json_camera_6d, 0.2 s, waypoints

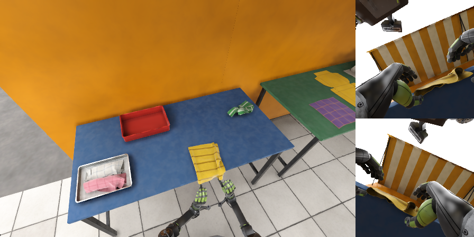R 306 438 1178, -53 -85 -1, 18 -10 -98, 65, tips 15 7 124, 21 86 125, 4 87 125, -13 87 122, -27 89 109. L 168 469 1143, 7 -100 6, -18 5 98, 48, tips 15 -15 125, 21 -79 126, 4 -79 125, -13 -79 122, -28 -81 110. Base. Camera 1909, -2 -67 -74
{"right": {"position": [0.306, 0.438, 1.178], "rotation": [-0.825, 0.525, -0.210, 0.183, -0.103, -0.978], "gripper": 0.065, "thumb": [0.015, 0.007, 0.124], "index": [0.021, 0.086, 0.125], "middle": [0.004, 0.087, 0.125], "ring": [-0.013, 0.087, 0.122], "little": [-0.027, 0.089, 0.109]}, "left": {"position": [0.168, 0.469, 1.143], "rotation": [0.981, 0.079, 0.178, -0.182, 0.050, 0.982], "gripper": 0.048, "thumb": [0.015, -0.015, 0.125], "index": [0.021, -0.079, 0.126], "middle": [0.004, -0.079, 0.125], "ring": [-0.013, -0.079, 0.122], "little": [-0.028, -0.081, 0.110]}, "base": [0.000, 0.000, 0.000]}

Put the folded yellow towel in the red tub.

{"right": {"position": [0.304, 0.433, 1.179], "rotation": [-0.826, 0.525, -0.204, 0.190, -0.083, -0.978], "gripper": 0.065, "thumb": [0.015, 0.007, 0.125], "index": [0.021, 0.086, 0.125], "middle": [0.004, 0.087, 0.125], "ring": [-0.013, 0.087, 0.122], "little": [-0.027, 0.088, 0.109]}, "left": {"position": [0.166, 0.464, 1.145], "rotation": [0.979, 0.080, 0.186, -0.189, 0.025, 0.982], "gripper": 0.049, "thumb": [0.015, -0.015, 0.125], "index": [0.021, -0.079, 0.126], "middle": [0.004, -0.079, 0.125], "ring": [-0.013, -0.079, 0.122], "little": [-0.028, -0.081, 0.110]}, "base": [0.000, 0.000, 0.000]}
